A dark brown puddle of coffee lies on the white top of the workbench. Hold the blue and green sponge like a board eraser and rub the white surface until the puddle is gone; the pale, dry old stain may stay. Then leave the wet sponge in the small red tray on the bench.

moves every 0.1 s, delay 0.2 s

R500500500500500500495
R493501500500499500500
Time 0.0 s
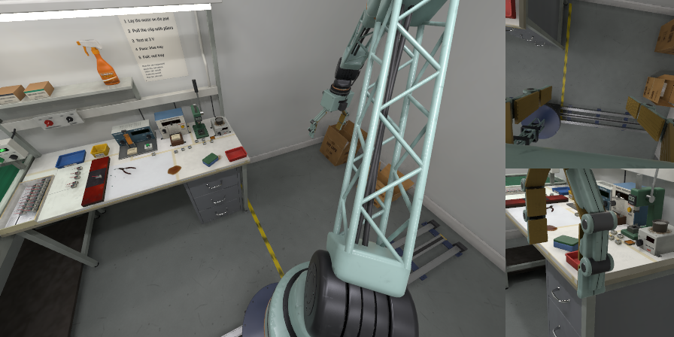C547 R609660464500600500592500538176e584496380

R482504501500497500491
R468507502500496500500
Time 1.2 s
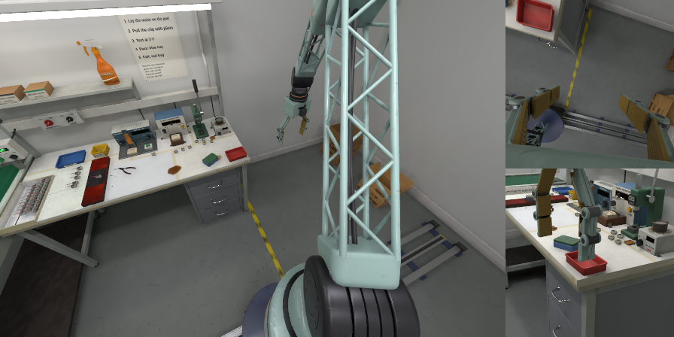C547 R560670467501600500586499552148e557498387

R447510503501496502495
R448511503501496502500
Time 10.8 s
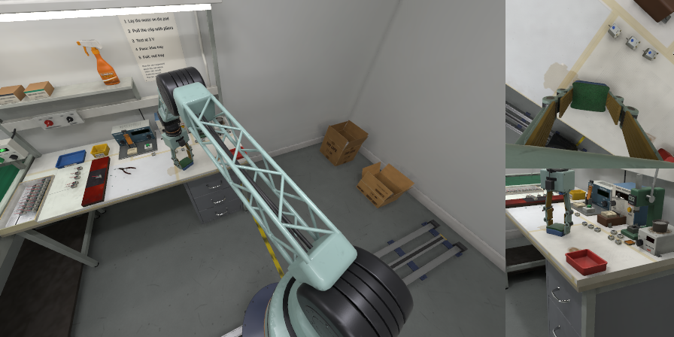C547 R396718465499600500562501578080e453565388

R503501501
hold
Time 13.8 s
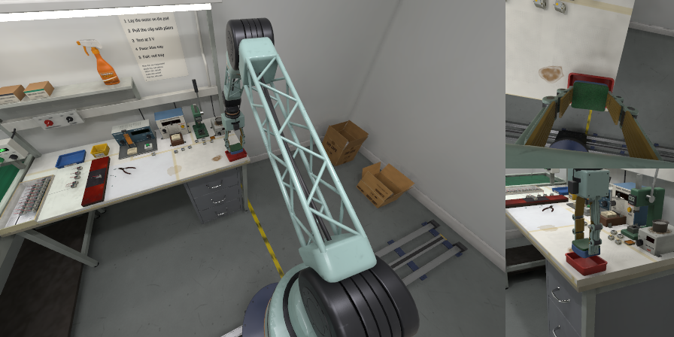C547 R477704487500600500591500542080e504539405

R500508500
R500517500
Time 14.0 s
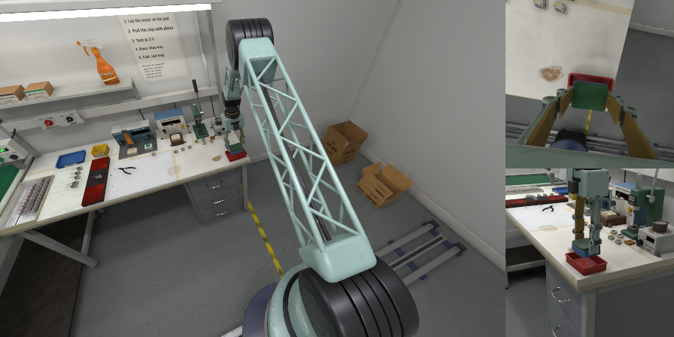C547 R477704487500600500591500542080e503539405

R500525500
R500525500
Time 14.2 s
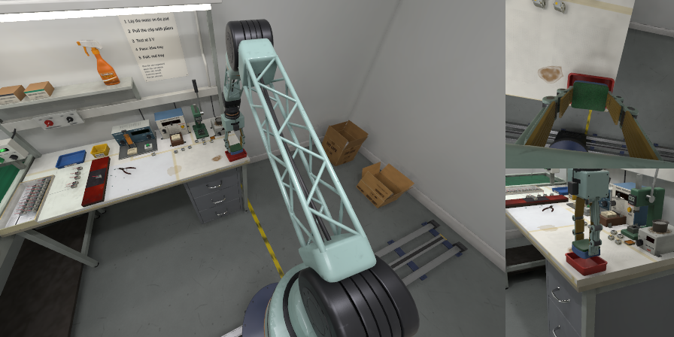C547 R477706487500600500591500542080e503539406

R500519500
R500513500
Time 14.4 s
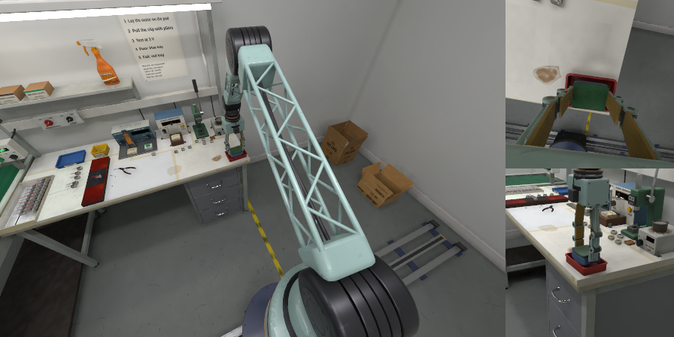C547 R477712487500600499591500542080e503543407

R500505500
hold
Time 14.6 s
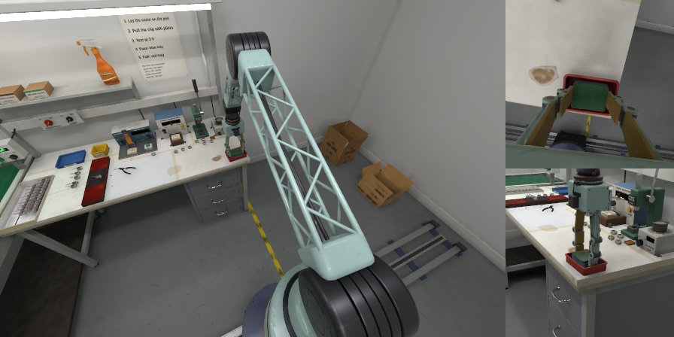C547 R477716487500600499591500542080e502547408

hold
R500500500500500500518
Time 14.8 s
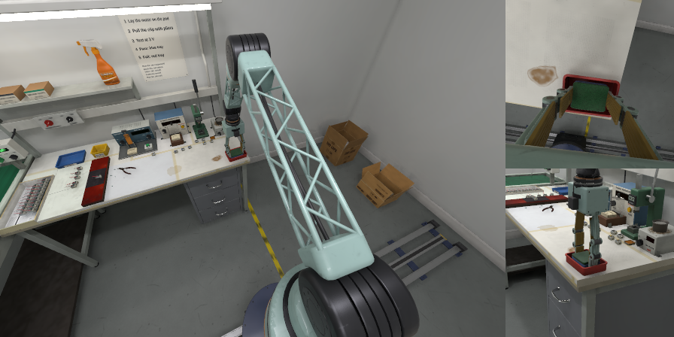C547 R477716487500600500591500542080e502548408

hold
hold
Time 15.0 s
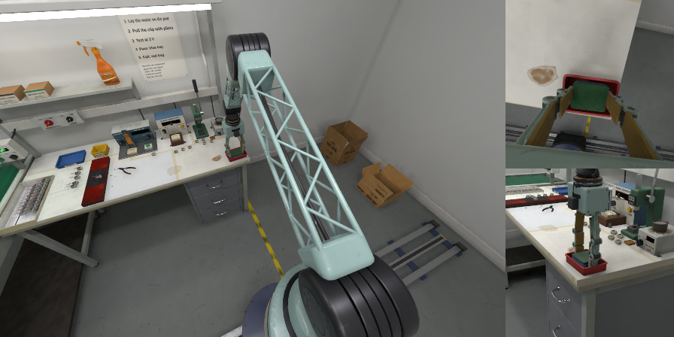C547 R477716487500600500591500542080e502548408

hold
hold
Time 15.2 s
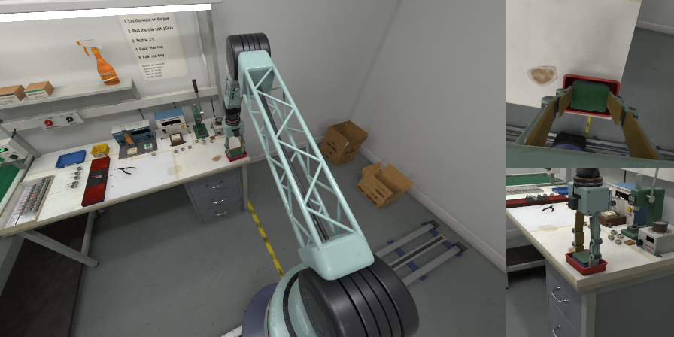C547 R477716487500600500591500542087e502548408

hold
R500500500
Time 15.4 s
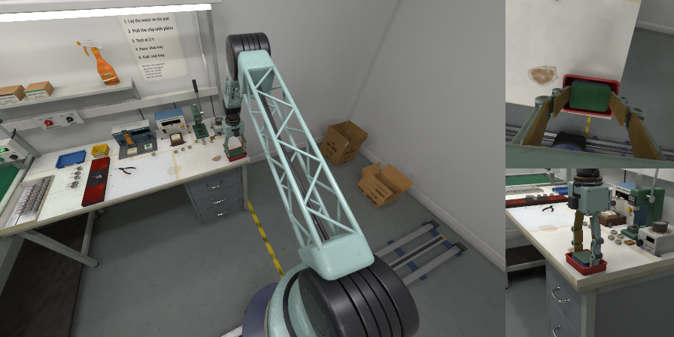C547 R477716487500600500591500542098e502547408

R500494500
R500485500
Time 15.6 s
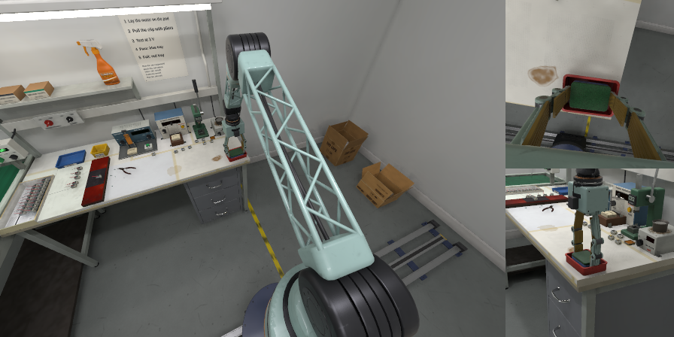C547 R477716487500600500591500542098e502547408

R500475500
R500469500500500500526
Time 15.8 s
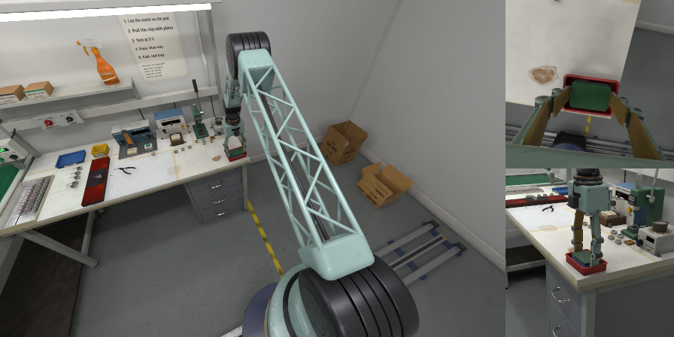C547 R477714487500600500591500542099e502547408

R500465500
R501462497499500500540
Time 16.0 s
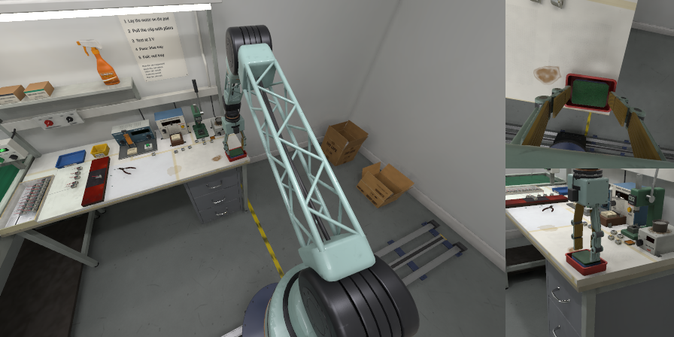C547 R477708487500600500591500542099e503543407

R504463489499500500540
R507465480499500500540
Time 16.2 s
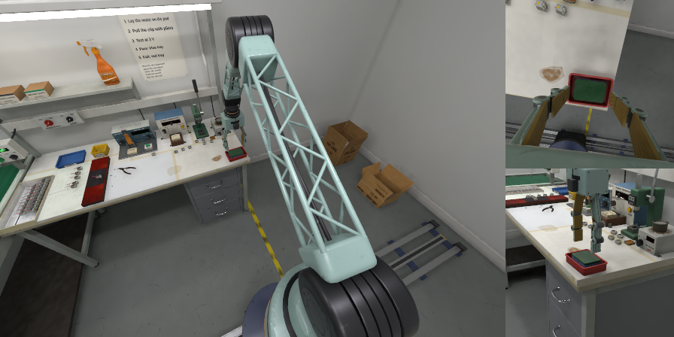C547 R477700487500600501591500542109e504537404

R508470476499500500540
R508478475499500499532
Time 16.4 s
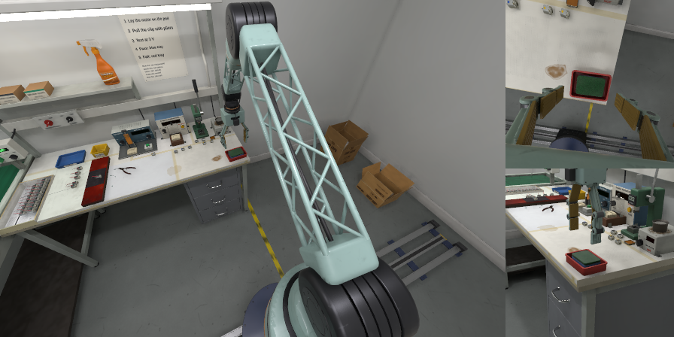C547 R478693484500600501591500542137e505530401

R507486479
R505489484
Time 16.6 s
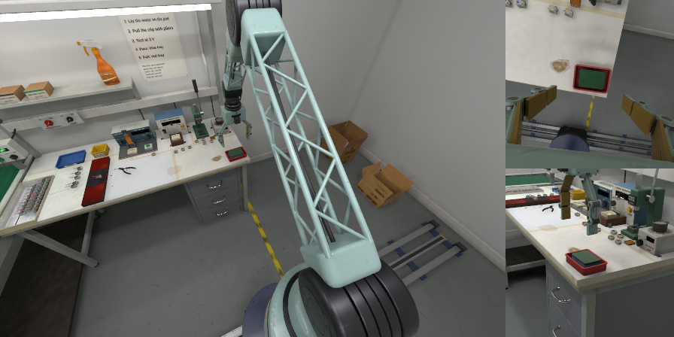C547 R480686479499600502591500542166e506522397

R503495492
R501499497
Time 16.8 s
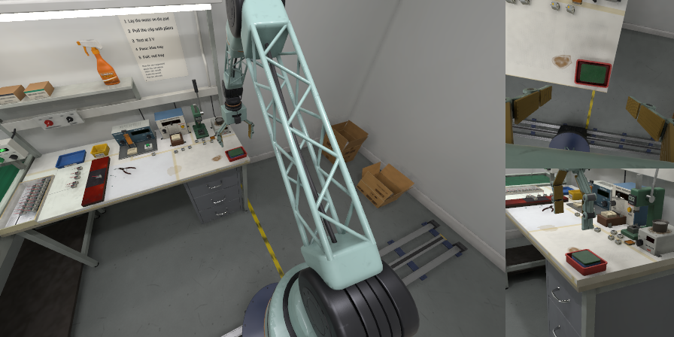C547 R481683474500600502591499542176e507516394

R500501500
hold
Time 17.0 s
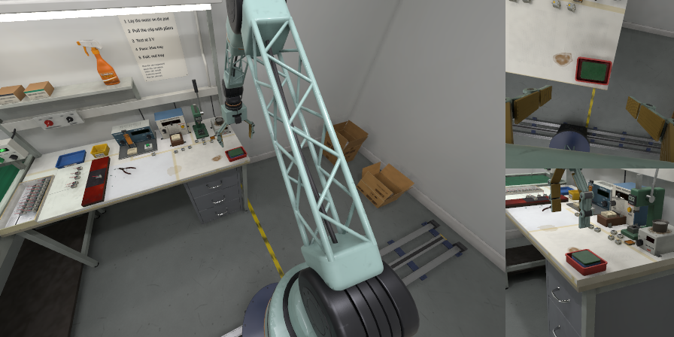C547 R482682473500600501591499542176e507514393

hold
hold
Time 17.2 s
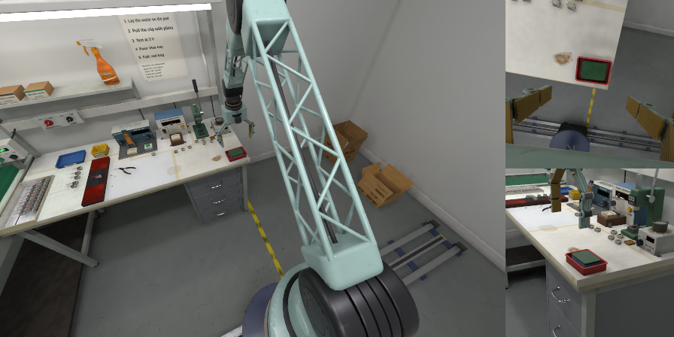C547 R482683473500600501591500542176e507514393

hold
hold
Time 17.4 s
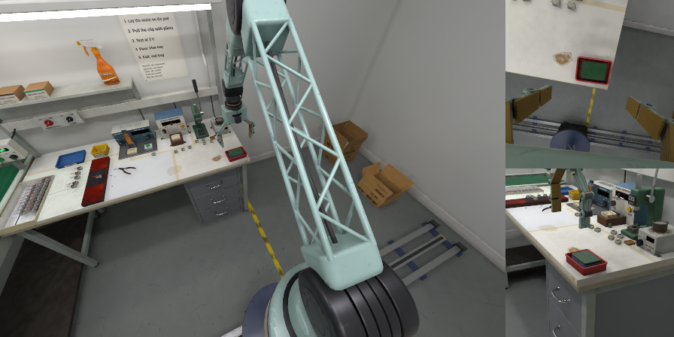C547 R482683473500600500591500542176e507515393

hold
hold
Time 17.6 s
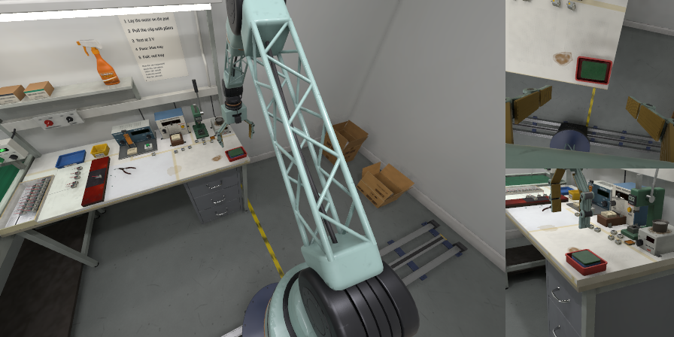C547 R482683473500600500591500542176e507515393

hold
hold
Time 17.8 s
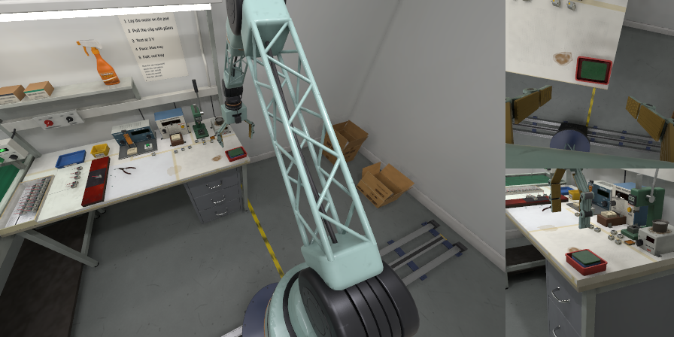C547 R482683473500600500591500542176e507515393

hold
hold
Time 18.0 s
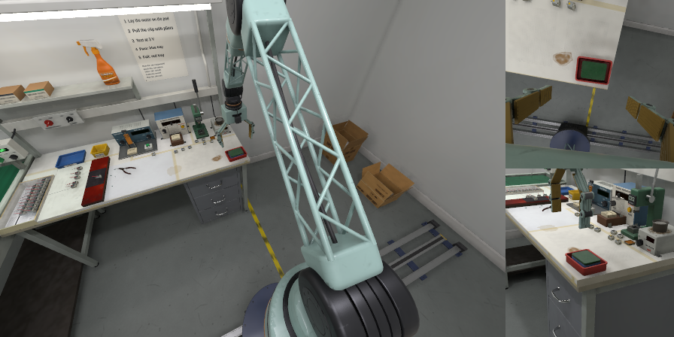C547 R482683473500600500591500542176e507515393

hold
hold
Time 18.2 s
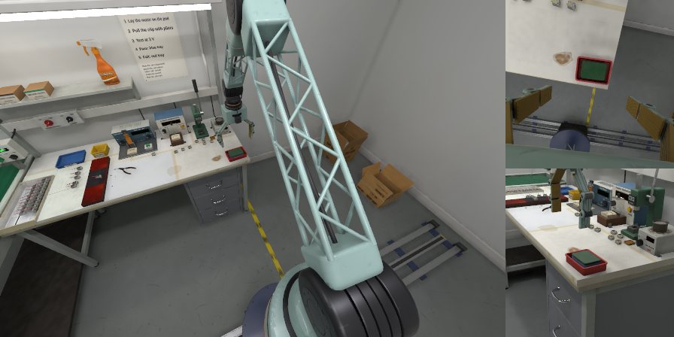C547 R482683473500600500591500542176e507515393

hold
hold
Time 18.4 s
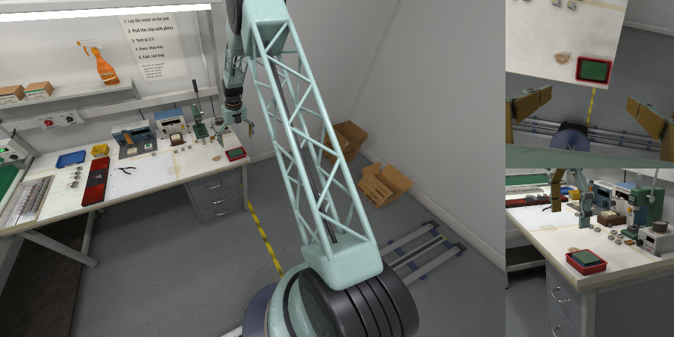C547 R482683473500600500591500542176e507515393

done
